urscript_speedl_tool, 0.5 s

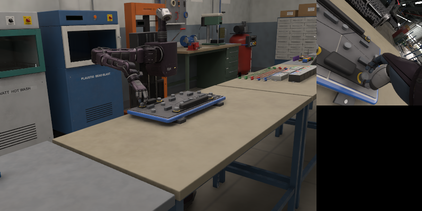R -99 394 1552, 0 100 0, 63 0 -77, 27, tips 13 20 105, 20 59 106, 6 59 106, -8 34 55, -18 33 50. Base. Camera 468, -1 26 97, 100 3 0

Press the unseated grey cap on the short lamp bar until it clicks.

speedl(in_tool([0.000, -0.001, -0.011, 0.00, 0.00, 0.00]), a=5)
rq_move(240)
set_thumb([0.001, 0.012, 0.000])
set_index([0.000, -0.017, 0.000])
set_middle([0.000, -0.014, 0.000])
set_ring([0.000, 0.000, 0.000])
set_little([0.000, 0.000, 0.000])
set_base([0.000, 0.000, 0.000])
